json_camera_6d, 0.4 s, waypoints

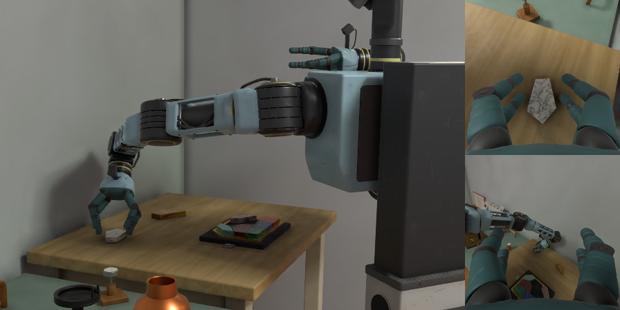R 167 -218 1566, -98 9 -18, -20 -38 90, 112, tips 19 -66 131, 19 66 131, -19 66 131, -19 -66 131. L -288 172 1567, -3 88 -46, -100 -1 3, 57, tips 19 37 131, 19 -37 131, -19 -37 131, -19 37 131. Base. Camera 464, 1 -99 -16
{"right": {"position": [0.167, -0.218, 1.566], "rotation": [-0.012, -0.920, -0.392, -0.203, -0.382, 0.902], "gripper": 0.112, "thumb": [0.019, -0.066, 0.131], "index": [0.019, 0.066, 0.131], "middle": [-0.019, 0.066, 0.131], "ring": [-0.019, -0.066, 0.131]}, "left": {"position": [-0.288, 0.172, 1.567], "rotation": [-0.024, -0.465, -0.885, -0.999, -0.015, 0.035], "gripper": 0.057, "thumb": [0.019, 0.037, 0.131], "index": [0.019, -0.037, 0.131], "middle": [-0.019, -0.037, 0.131], "ring": [-0.019, 0.037, 0.131]}, "base": [0.000, 0.000, 0.000]}

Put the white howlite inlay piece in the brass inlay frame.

{"right": {"position": [0.168, -0.218, 1.566], "rotation": [-0.010, -0.920, -0.393, -0.203, -0.382, 0.901], "gripper": 0.112, "thumb": [0.019, -0.066, 0.131], "index": [0.019, 0.066, 0.131], "middle": [-0.019, 0.066, 0.131], "ring": [-0.019, -0.066, 0.131]}, "left": {"position": [-0.288, 0.181, 1.568], "rotation": [-0.023, -0.463, -0.886, -0.999, -0.020, 0.037], "gripper": 0.058, "thumb": [0.019, 0.037, 0.131], "index": [0.019, -0.037, 0.131], "middle": [-0.019, -0.037, 0.131], "ring": [-0.019, 0.037, 0.131]}, "base": [0.000, 0.000, 0.000]}
